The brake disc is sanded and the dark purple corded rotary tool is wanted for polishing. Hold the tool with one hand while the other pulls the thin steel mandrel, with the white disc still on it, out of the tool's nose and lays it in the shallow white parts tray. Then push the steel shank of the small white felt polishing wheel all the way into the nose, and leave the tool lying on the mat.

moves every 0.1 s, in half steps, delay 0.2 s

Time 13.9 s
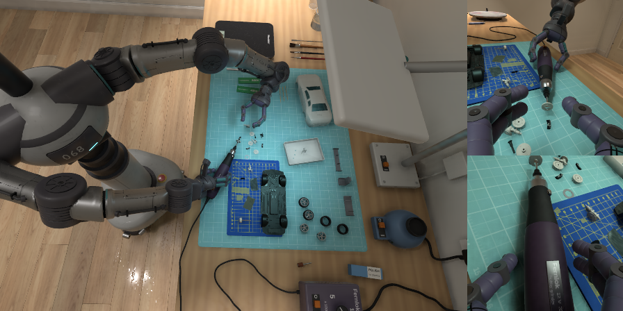C569 R497668303554566552583466456042t500473596i508526597m492527597e420624276 L517656339453521414412500548025t500519596i508482596m492482596e490620369

R506504511507490495500t500504500i500496500m500496500e503540506 Le500500500
R505506505t500505500i500495500m500495500
Rt500505500i500495500m500495500
Rt500505500i500495500m500495500
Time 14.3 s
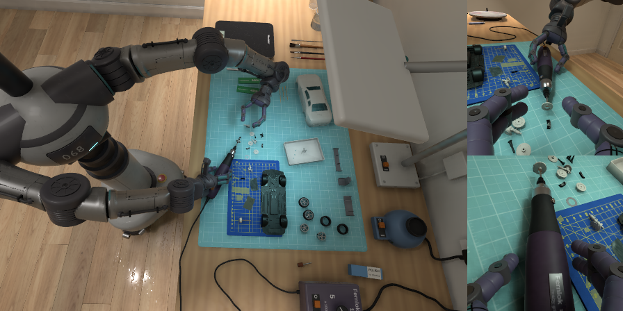C569 R498669305553563556584466458037t500475596i508523597m492524597e421629277 L517656339453521414412500548025t500519596i508482596m492482596e490620369

Rt500505500i500495500m500495500
Rt500505500i500495500m500495500
Rt500499500i500501500m500495500
Rt500506499i500495499m500496499
Rt500519493i500486496m500487496
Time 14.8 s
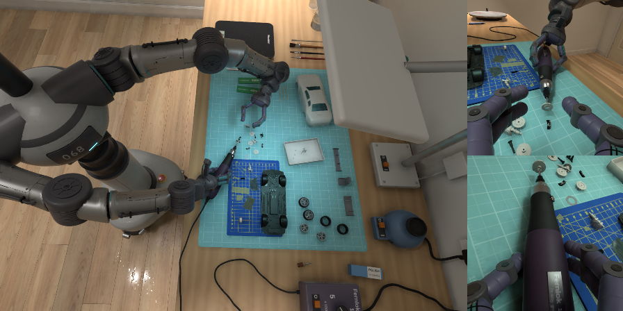C569 R498669305553563556584466458029t500479596i508519597m492519597e421629277 L517656339453521414412500548025t500519596i508482596m492482596e490620369

Rt500529485i500477491m500478491
Rt500530482i500475489m500476489
Rt500530482i500475489m500475489
hold
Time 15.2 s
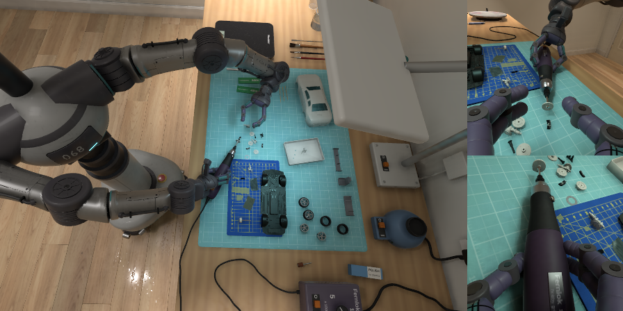C569 R498669305553563556584466458025t500482595i508518596m492518597e421629277 L517656339453521414412500548025t500519596i508482596m492482596e490620369

Rt500529483
R498496498504500497500
R497494496509500495500
R497490494515500492500
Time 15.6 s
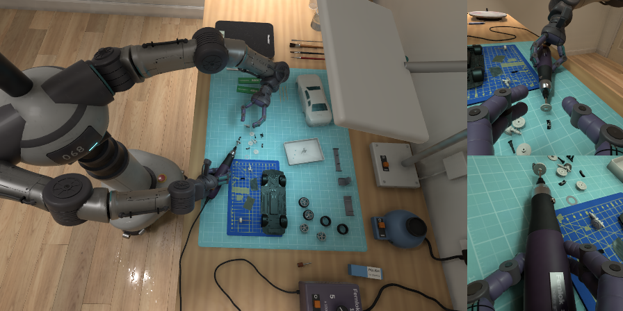C569 R498669305554562557584466458024t500482595i508518596m492518597e420630276 L517656339453521414412500548025t500519596i508482596m492482596e490620369

R497484492519500489500
R495482491523500489500
R495484491523500489500
R497486492519500491500
